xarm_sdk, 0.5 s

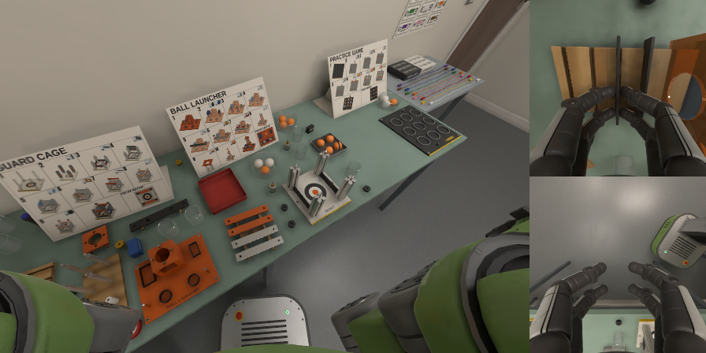R 228 -612 191, 0 0 -100, -47 88 0, 29, tips 19 -23 146, 18 23 147, -18 23 147, -18 -23 147. L 207 723 34, 0 0 -100, -95 -32 0, 4, tips 18 9 147, 18 -11 147, -18 -9 147, -18 10 147. Base. Camera 104 -4 729, 58 -4 -81, -6 -100 0
right.set_servo_cartesian([228.1, -611.8, 191.1, 179.9, 0.0, -152.0])
right.set_gripper_position(198)
right.move_thumb(18.7, -22.7, 146.4)
right.move_index(18.4, 22.7, 146.7)
right.move_middle(-18.4, 23.0, 146.6)
right.move_ring(-18.4, -23.0, 146.7)
left.set_servo_cartesian([206.7, 723.3, 34.5, 180.0, -0.3, -71.2])
left.set_gripper_position(27)
left.move_thumb(18.4, 9.3, 146.7)
left.move_index(18.4, -10.7, 146.5)
left.move_middle(-18.4, -9.5, 147.0)
left.move_ring(-18.4, 9.9, 146.8)
base.move(0.0, 0.0, 0.0)

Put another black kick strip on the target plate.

right.set_servo_cartesian([228.2, -611.8, 191.2, 179.9, 0.0, -152.0])
right.set_gripper_position(199)
right.move_thumb(18.0, -23.3, 147.0)
right.move_middle(-18.4, 23.4, 146.2)
right.move_ring(-18.4, -23.0, 147.2)
left.set_servo_cartesian([206.2, 723.4, 53.8, 179.9, -0.3, -71.2])
left.set_gripper_position(0)
left.move_thumb(18.4, -10.3, 136.5)
left.move_index(18.4, 17.6, 131.3)
left.move_middle(-18.4, 19.3, 130.1)
left.move_ring(-18.4, -18.6, 130.8)
base.move(0.0, -0.1, 0.0)
